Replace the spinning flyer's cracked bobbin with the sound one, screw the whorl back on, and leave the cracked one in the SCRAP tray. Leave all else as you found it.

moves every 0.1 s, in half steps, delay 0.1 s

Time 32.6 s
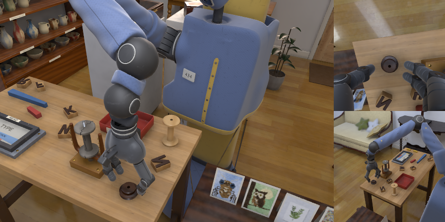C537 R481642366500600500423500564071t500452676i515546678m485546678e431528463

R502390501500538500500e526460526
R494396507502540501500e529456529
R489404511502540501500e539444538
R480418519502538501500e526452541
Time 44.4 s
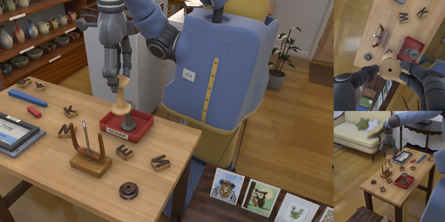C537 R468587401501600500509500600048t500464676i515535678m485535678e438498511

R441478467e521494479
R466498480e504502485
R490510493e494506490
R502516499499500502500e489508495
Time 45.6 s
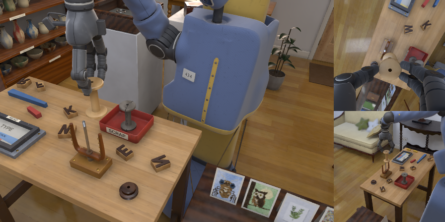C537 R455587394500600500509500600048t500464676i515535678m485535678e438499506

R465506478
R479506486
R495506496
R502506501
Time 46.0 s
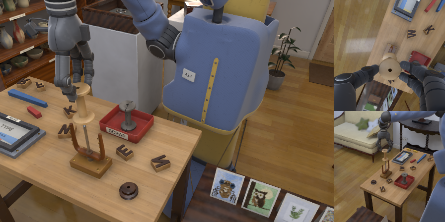C537 R449589390501600500509500600048t500464676i515535678m485535678e438501503

R504508501
R504508501
R504508501
hold
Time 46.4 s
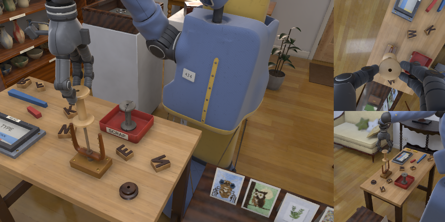C537 R449590390500600500509500600048t500464676i515535678m485535678e436501503

hold
hold
R504502501
R502506499
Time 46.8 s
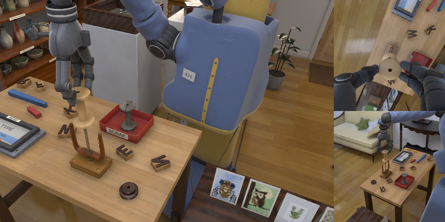C537 R449591390500600500509500600048t500464676i515535678m485535678e436502503

R502510499
R502512501
R504514501
R504510501
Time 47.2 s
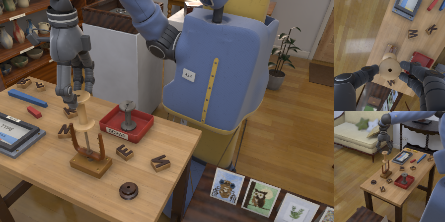C537 R449595390500600500509500600048t500464676i515535678m485535678e434503503

R504504501
hold
hold
R504518501
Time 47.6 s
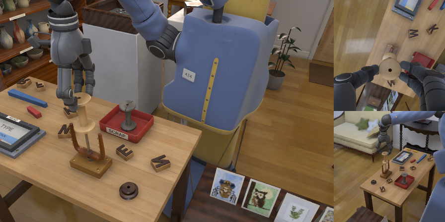C537 R449595390500600500509500600048t500464676i515535678m485535678e433504503

R504538501e477516493
R502560501e468524489
R502570501e462532487
R501576502e458538486
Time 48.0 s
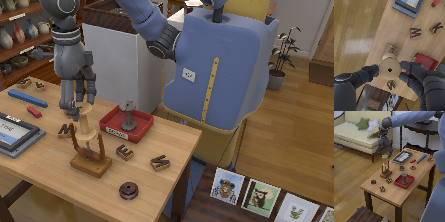C537 R449607390500600500509500600048t500464676i515535678m485535678e428508501

R501572502e460534487
R503550503
R503530503t500516496i500487497m500488498
R503512503t500506499i500496499m500496499
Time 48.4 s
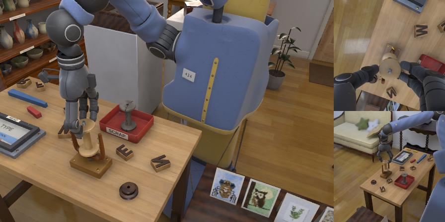C537 R449619390500600500509500600048t500464676i515535678m485535678e422513499

Rt500499500i500501500m500501500
Rt500498500i500502500m500502500
R502500501t500498500i500504500m500504500
Rt500498500i500504500m500504500
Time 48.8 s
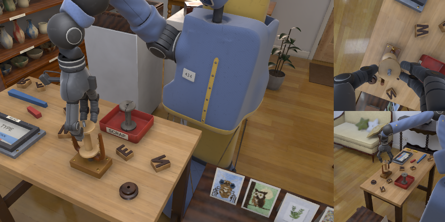C537 R449620390500600500509500600053t500461677i515537678m485536678e422513499

Rt500498500
hold
Ri500501500
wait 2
R502480501t500495500i500505500m500505500
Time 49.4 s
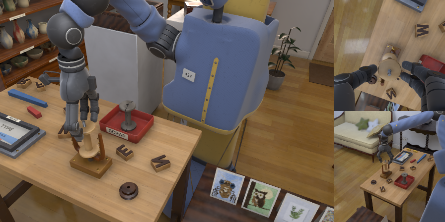C537 R449620390500600500509500600058t500459677i515540678m485539678e422513499

R504458499
R509436498500492500500
R515430492500482500500
R534456476499474502500
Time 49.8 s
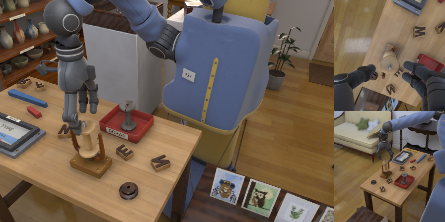C537 R450609389501600500503500600067t500454677i515544678m485544678e427509500

R555490459499468502500e545486459
R567512448502464501500
R571518447500462500500
R568522451498462499500
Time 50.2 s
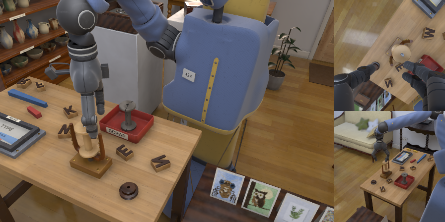C537 R462609380500600501478499597067t500454677i515544678m485544678e437506490

R562524457498462499500
R555532461500464500500
R550538464500464500500
R542548470498464499500
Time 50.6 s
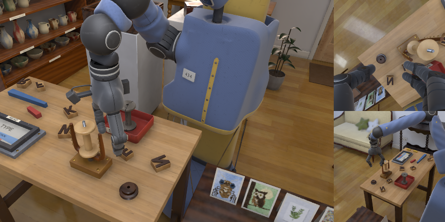C537 R474616371500600501452499588067t500454677i515544678m485544678e443508479

R536556477498464499500e506518462
R528566483498464499500e502520465
R523572486498464499500
R515580490498464499500
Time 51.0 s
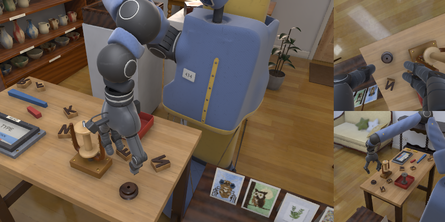C537 R479628367500600501433499574067t500454677i515544678m485544678e445510473

R508580494498466499500
R504566499500474500500
R504546501500482500500
R504522501
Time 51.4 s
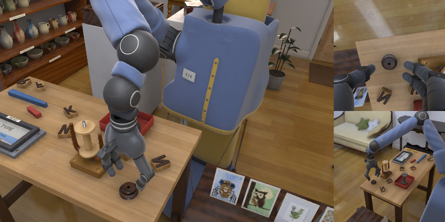C537 R481645366500600501418500557067t500454677i515544678m485544678e443517466

hold
hold
hold
hold
R502510501
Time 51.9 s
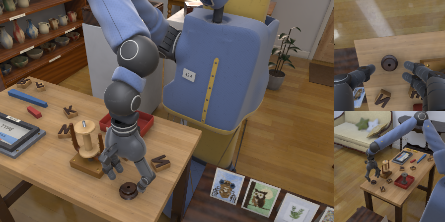C537 R481646366500600500417500556067t500454677i515544678m485544678e442517465

R502524499t500504500i500496500m500496500
R502538499t500505500i500495500m500495500
R504542499t500505500i500495500e493522481
R504536501t500505500i500495500m500495500e494518484
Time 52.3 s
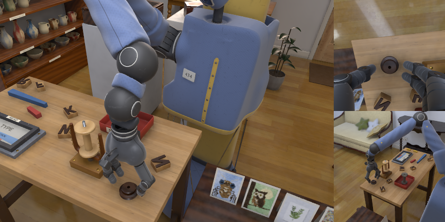C537 R481652366500600500417500556060t500458677i515541678m485541678e441521462

R504522501t500505500i500495500m500495500
R504510501t500505500i500495500
Rt500505500i500495500m500495500
Rt500505500i500495500m500495500
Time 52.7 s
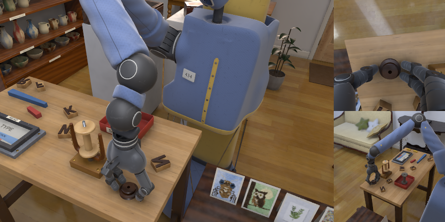C537 R481656366500600500417500556052t500462677i515537678m485536678e441522461

Rt500505500i500495500
Rt500501500i500495500m500501500
R502500501t500501500i500499500m500499500
R502498501t500505498i500497499m500496499
Rt500510498i500494499m500492499
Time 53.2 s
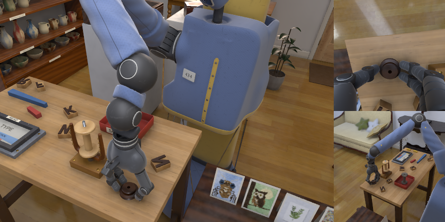C537 R481656366500600500417500556046t500465677i515533678m485534678e441522461

R502496501t500512497i500492498m500491498
R503478503500498500500
R503454503500494500500t500511497i500491498m500491498
R502424501498482499500
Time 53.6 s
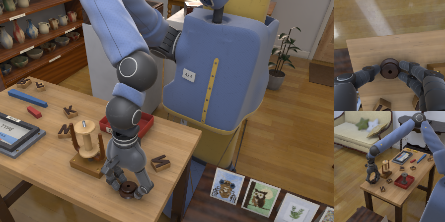C537 R481652366500600500416500555044t500466676i515533678m485533678e441520463

R502404501500468500500
R496396505500462500500e542446543
R492400508500460500500e538450544
R483408516500460500500e511468543
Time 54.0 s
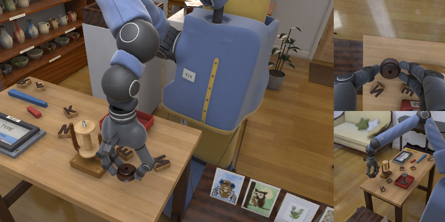C537 R480632367500600500405501532044t500466676i515533678m485533678e448509473

R475416522502462501500e495478540
R465426530502462501500e482486541
R457436536499462502500e477488543
R448446544499462502500e466496547
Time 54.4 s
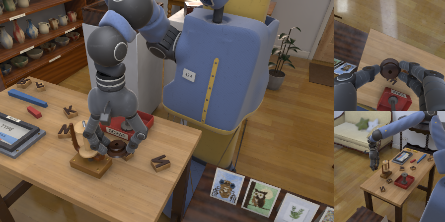C537 R474618371501600500400501507044t500466676i515533678m485533678e447505480

R440452550502460501500e471492552
R435458554502460501500e477486558
R432464558502462501500e469492558
R432472556501462502500e468498555
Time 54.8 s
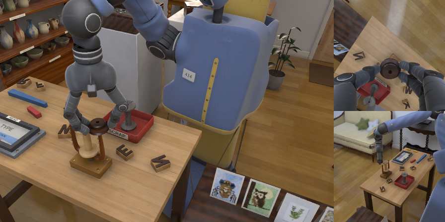C537 R458607383501600499403500475044t500466676i515533678m485533678e438503497

R438486549502464501500e479496546
R464506531502472501500e489498526
R488520513501482502500e489506503
R499520502501490502500e491508493
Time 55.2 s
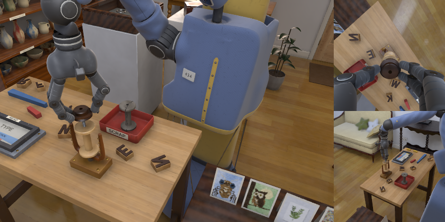C537 R449608390500600500410500456044t500466676i515533678m485533678e434503503

Re495504495
hold
hold
R506498502
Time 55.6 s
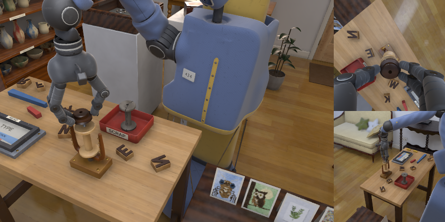C537 R449609391500600500411500454044t500466676i515533678m485533678e434503503

R506502500
R506504500
R504504501
R504506501
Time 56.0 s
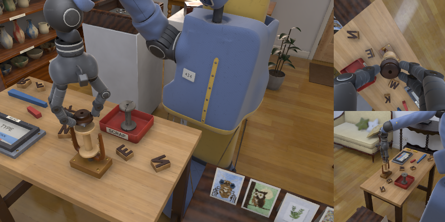C537 R449610390500600500411500454044t500466676i515533678m485533678e433503503

R502508501
R502506501
hold
hold
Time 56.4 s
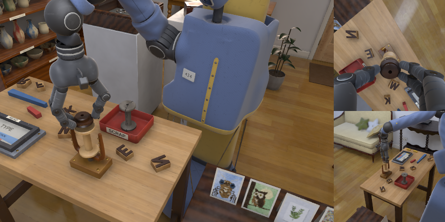C537 R449612390500600500411500454044t500466676i515533678m485533678e433504502

hold
R504502501
R502506501
R502510501
R502508501
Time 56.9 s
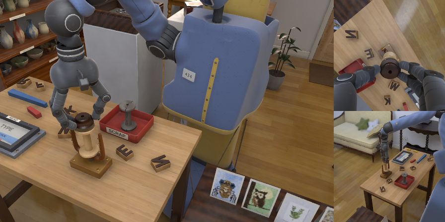C537 R449613390500600500411500454044t500466676i515533678m485533678e432504502

R502504501
hold
R502498501
hold
R502498501500508500500
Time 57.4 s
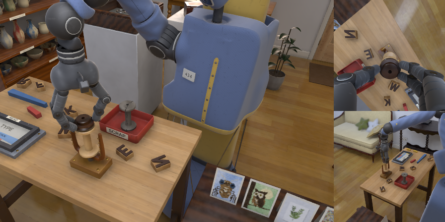C537 R449614390500600500411500454044t500466676i515532678m485532678e431505502

R502498499500542500500e460532489
R502498499500578500500
R502498501500594500500
R502498499500594500500e478522490
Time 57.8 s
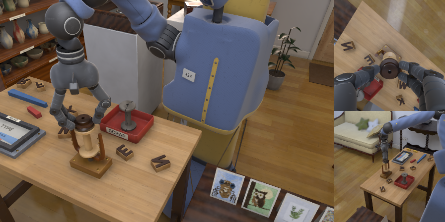C537 R449614390500600500400500499044t500466676i515532678m485532678e424511500

R502498499500592500500e486514492
R502498499500596500500
R502498499500602500500
R500498500500604500500e477524487
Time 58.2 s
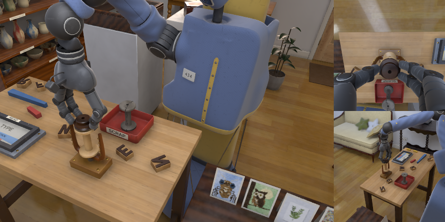C537 R449614390500600500417500556044t500466676i515532678m485532678e422513499

R500498500500604500500
R502498501502602501500
R500498500502600501500e481524486
R500498500500600500500
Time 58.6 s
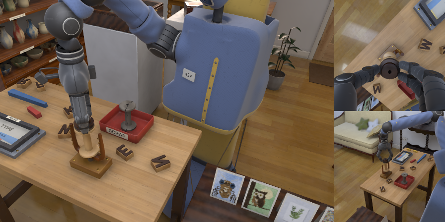C537 R449614390500600500487500599043t500466676i515532678m485532678e416519496

R502498501500600500500e481522493
R499498502500598500500
R502498501501594502500e490514491
R501498502502594501500e497506495
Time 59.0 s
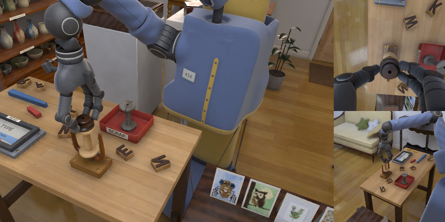C537 R449614390500600500547500588043t500466676i515532678m485532678e413522495

R501498502500592500500e499504498
R501498502500592500500e507492504
R501498502500590500500e506492502
R501498502500590500500
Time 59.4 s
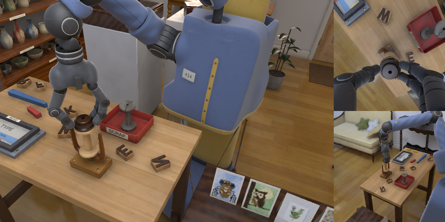C537 R449614390500600500595500532043t500466676i515532678m485533678e414521496

R501498502500590500500e491510495
R501500502500592500500e506492502
R503498503500592500500
R503498503500592500500e493510494
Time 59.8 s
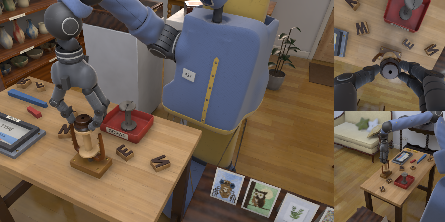C537 R449614390500600500594500466043t500467676i515533678m485533678e413521496

R504500501500592500500e493512494
R504498501500592500500e508494500
R504498501500594500500e504496499
R504498501500596500500
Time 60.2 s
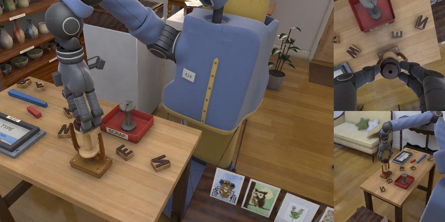C537 R449614391500600500552500415043t500467676i515533678m485533678e414521496

R504500501500596500500e497504497
R504500501501594498500e508492502
R504498499500592500500t500508498i500493498m500492498
R502498501500594500500t500503499i500497499m500497499e488514492
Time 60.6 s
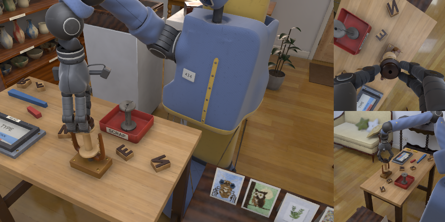C537 R449614391500600500494500400043t500467676i515533678m485533678e414521496

R502500499500596500500t500499500i500501500m500501500
R502498501500574500500t500498500i500502500m500502500
R502498501500536500500t500498500i500504500m500504500
Rt500497500i500504500m500505500e500500500
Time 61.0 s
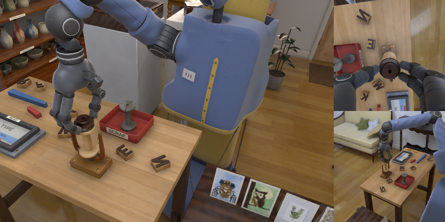C537 R449615391500600500440500420049t500464676i515535678m485535678e411525494

Rt500494500i500506500m500506500
Rt500493500i500504500
R504498501t500496500
R504498501500474500500e510488507
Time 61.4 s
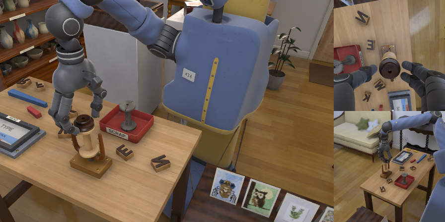C537 R449615391500600500439500420060t500457676i515540678m485540678e411524495

R504498501500436500500e520476510
R504496501499410502500
R504498501499402502500e514484508
R502498501500400500500
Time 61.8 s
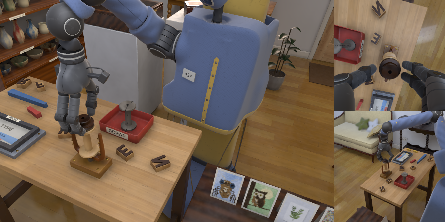C537 R449615391500600500492500400060t500457676i515540678m485540678e416519497

R502498501500400500500e516482509
R502496499500400500500
R504498501500400500500e519480507
R502498501500398500500
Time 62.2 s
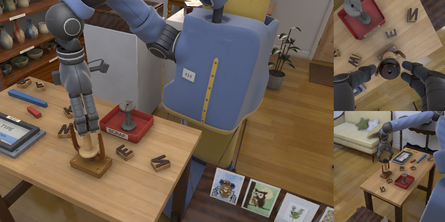C537 R449615390500600500560500420060t500457676i515540678m485540678e420515498

R502498501498396499500e523480508
R502498501498398499500
R504496501499398502500
R504496499499396502500e528476504
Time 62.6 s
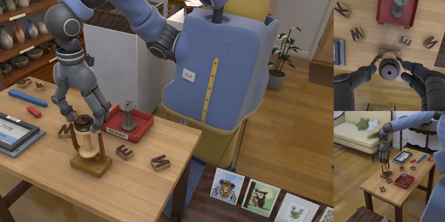C537 R449615391500600500599500483060t500457676i515540678m485540678e425510500

R504498499500396500500
R502498501500396500500e529476506
R502498501500396500500
R502496501498396501500e533478507
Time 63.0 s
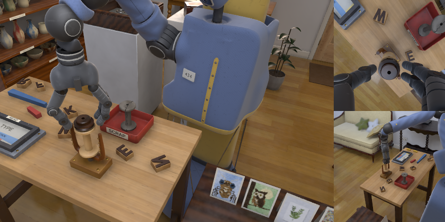C537 R449615390500600501588499548060t500457676i515540678m485540678e430506501

R504498501498396501500
R504498501500396500500e536478506
R504498501500396500500
R502496499500396500500
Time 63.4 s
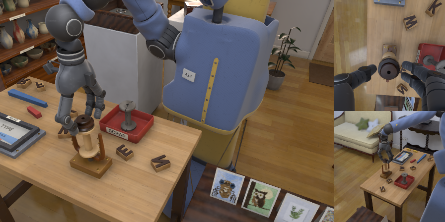C537 R449615390500600501530499595060t500457676i515540678m485540678e438501503

R502498501498394499500e539478503
R502498501498392499500t500505500i500495500m500495500
R502496501498392501500
R502498501499394502500
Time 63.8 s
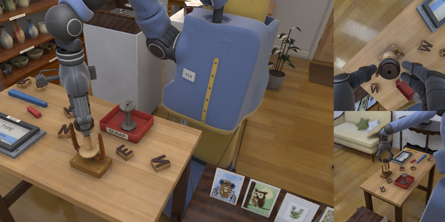C537 R449615390500600500446500584054t500461676i515537678m485537678e449494504

R502498501500396500500t500504500i500495500m500496500e521492498
R504498501500414500500t500505500i500496500m500496500e490504497
R502498501498486499500i500496500m500496500e428534496
R502498501500562500500t500499500i500500501m500501500e389558489
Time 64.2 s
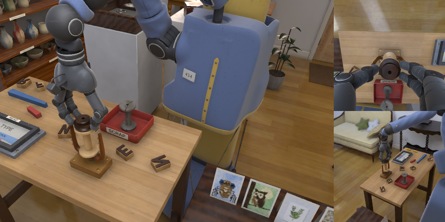C537 R449615390500600500412500548047t500464677i515533678m485534678e447495504

R499500502500600500500t500505499i500496499m500496499
R502498501502606501500t500512497i500491498m500491498
R506496502502604501500t500520495i500487496m500487497
R506498502502604501500
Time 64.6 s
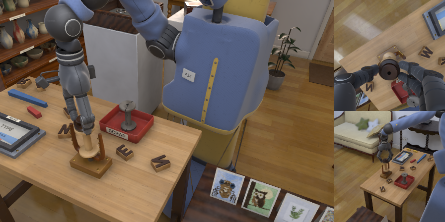C537 R449615390500600500467500594044t500465676i515531678m485532677e432504502

R504496501500604500500t500519495i500486497m500487497e465528490
R504496501500604500500
R506498502500604500500t500518495
R504498501500604500500e470526487
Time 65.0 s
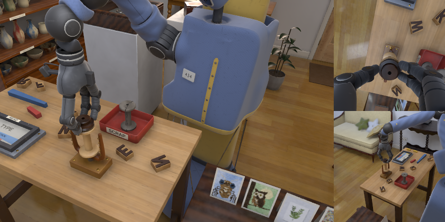C537 R449615390500600500541500591043t500465676i515531678m485531677e425510500

R504496501502604501500
R504498501502604501500
R504498499500604500500e472526490
R504498499500602500500
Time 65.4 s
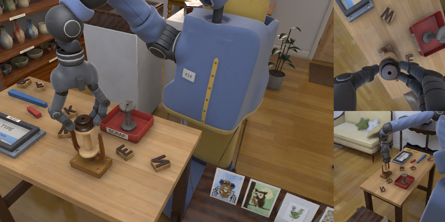C537 R449615390500600500593500538043t500465676i515531678m485532677e420515498

R504498499500600500500e478524490
R504498499500600500500
R504498499500600500500e479524492
R502498499500598500500
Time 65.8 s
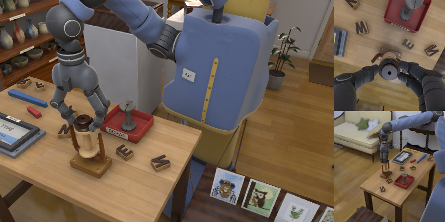C537 R449615390500600500594500466043t500465676i515531678m485531677e415519496

R502498499500598500500e482522491
R502498499500598500500
R502498499500596500500e491510495
R502498499500594500500e506492502
